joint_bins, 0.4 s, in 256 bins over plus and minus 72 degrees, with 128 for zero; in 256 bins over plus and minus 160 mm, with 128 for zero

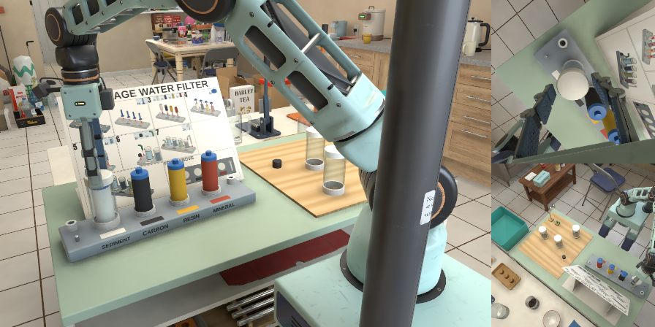R joints -56 39 -33 74 21 73 129, 500 337 156, 0 1 -100, 96 -29 0, 68. Torso joints 346. Base. Camera -300 415 483, 81 -43 -39, -47 -88 -2

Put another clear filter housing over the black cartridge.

128 113 122 144 121 128 110 126 129 128 128 128
